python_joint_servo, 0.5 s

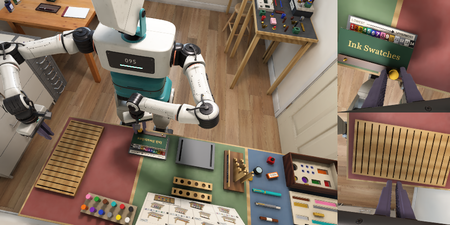R joints 84 67 -81 107 -92 93 -47, 433 -341 156, 0 0 -100, 100 -5 0, 10. L joints 93 22 -107 125 -97 76 128, 294 52 84, 0 0 -100, 40 -91 0, 33. Torso joints 386. Base. Camera 743 226 1032, -53 -4 -85, -16 99 5
right.servo_j([1.460, 1.163, -1.422, 1.864, -1.599, 1.628, -0.828])
right.gripper.move(0.010)
left.servo_j([1.617, 0.377, -1.861, 2.189, -1.699, 1.327, 2.237])
left.gripper.move(0.033)
torso.move(0.386)
base.move(0.000, 0.000, 0.000)

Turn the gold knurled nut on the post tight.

right.servo_j([1.455, 1.163, -1.425, 1.864, -1.603, 1.621, -0.828])
left.servo_j([1.597, 0.379, -1.852, 2.185, -1.712, 1.339, 2.618])
left.gripper.move(0.000)
torso.move(0.389)
